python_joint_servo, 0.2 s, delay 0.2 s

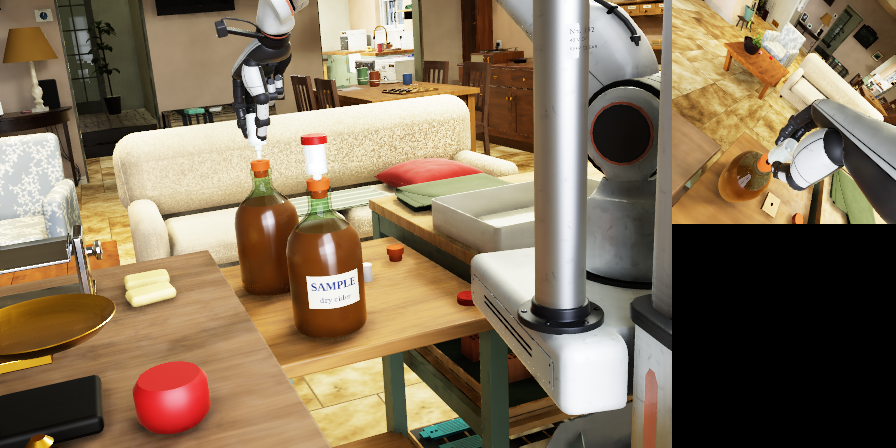R joints -37 37 66 -28 48 13, 702 469 342, 2 2 -100, 94 35 2, 28, tips 21 43 176, 33 92 178, 8 93 177, -14 60 79, -31 60 72. Torso joints 560. Base. Camera -729 451 531, 96 -9 -27, -11 -99 -8
arm.servo_j([-0.652, 0.638, 1.150, -0.484, 0.836, 0.228])
arm.gripper.move(0.028)
arm.move_thumb(0.021, 0.043, 0.176)
arm.move_index(0.033, 0.092, 0.178)
arm.move_middle(0.008, 0.093, 0.177)
arm.move_ring(-0.014, 0.060, 0.079)
arm.move_little(-0.031, 0.060, 0.072)
torso.move(0.560)
base.move(0.000, 0.000, 0.000)

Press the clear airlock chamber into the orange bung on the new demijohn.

arm.servo_j([-0.653, 0.643, 1.165, -0.484, 0.812, 0.243])
arm.gripper.move(0.013)
arm.move_thumb(0.024, 0.067, 0.168)
arm.move_index(0.032, 0.079, 0.174)
arm.move_middle(0.008, 0.081, 0.173)
arm.move_ring(-0.015, 0.060, 0.079)
